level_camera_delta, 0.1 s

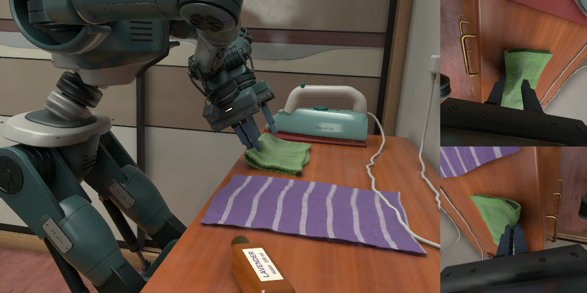R 84 234 960, 53 84 9, -84 50 21, 5. L 125 233 1104, 44 83 -33, 83 -52 -21, 31. Base. Camera 993, 1 24 97, 100 -4 0

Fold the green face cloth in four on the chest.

R495499501500500500529 L496500502500500500504 B500500500
